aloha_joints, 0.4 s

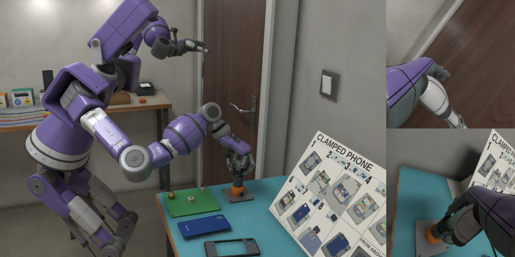R joints 81 31 -41 99 27 -94 50, 612 -171 101, 0 1 -100, 98 -22 0, 30, tips 15 24 124, 24 69 125, 6 69 125, -10 43 55. L joints 18 142 38 143 -114 110 22, 443 297 447, 94 27 -22, 25 -96 -10, 96, tips 15 12 123, 21 -106 124, 4 -106 125, -13 -107 122. Torso joints 379. Base. Camera 612 -1295 664, -13 93 -35, 99 14 0
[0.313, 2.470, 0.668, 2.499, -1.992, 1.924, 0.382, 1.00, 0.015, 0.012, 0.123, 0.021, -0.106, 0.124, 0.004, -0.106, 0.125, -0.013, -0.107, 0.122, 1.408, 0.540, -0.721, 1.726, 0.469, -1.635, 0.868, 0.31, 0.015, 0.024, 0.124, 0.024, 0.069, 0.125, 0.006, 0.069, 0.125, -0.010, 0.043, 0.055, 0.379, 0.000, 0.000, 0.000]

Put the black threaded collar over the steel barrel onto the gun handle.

[0.312, 2.470, 0.667, 2.501, -1.992, 1.924, 0.384, 1.00, 0.015, 0.012, 0.123, 0.021, -0.106, 0.124, 0.004, -0.106, 0.125, -0.013, -0.107, 0.122, 1.498, 0.356, -0.799, 1.553, 0.221, -1.993, 1.389, 0.16, 0.016, 0.038, 0.121, 0.023, 0.062, 0.123, 0.006, 0.060, 0.122, -0.010, 0.042, 0.056, 0.380, 0.000, 0.000, 0.000]
